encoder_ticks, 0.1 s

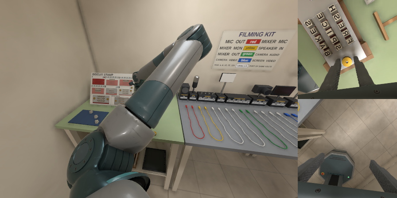R joints 117 29 -91 107 -64 95 -101, 514 -96 257, 0 0 -100, 0 -100 0, 128. L joints 123 10 109 115 67 56 8, 350 621 77, 0 0 -100, 86 51 0, 36. Torso joints 622. Base. Head 60 31. Camera 101 79 531, 43 74 -51, 86 -50 0
3381,2379,1016,3269,1324,3126,901,128,3448,2162,3290,3359,2810,2687,2138,36,622,0,0,2048,2729,2397

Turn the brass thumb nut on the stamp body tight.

3381,2379,1016,3269,1324,3126,901,128,3391,2144,3247,3359,2857,2754,2512,36,622,0,0,2048,2729,2397
